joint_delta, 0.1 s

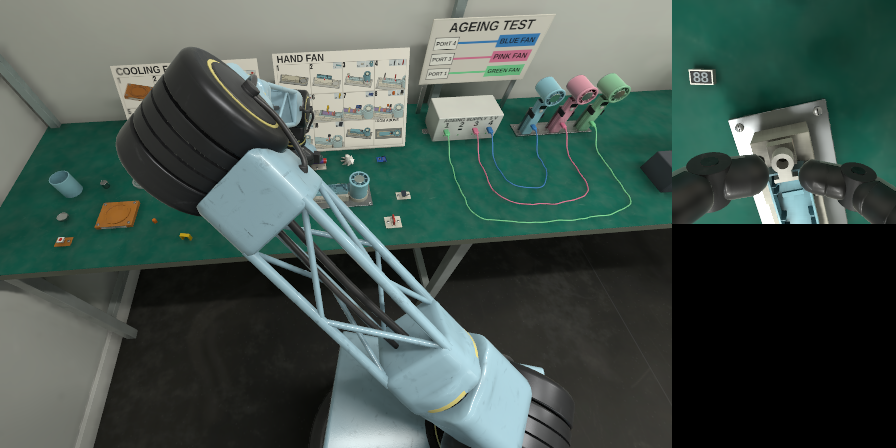R joints -71 51 -48 98 47 53 4, 598 431 52, -1 0 -100, 100 -1 -1, 19, tips 0 -22 158, 30 124 157, 0 20 160, -30 124 158. Torso joints 457. Camera 10 217 796, 54 10 -84, 18 -98 0

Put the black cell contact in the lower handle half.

R489466501534512456474511t500494500i500500501m500505500r500501499
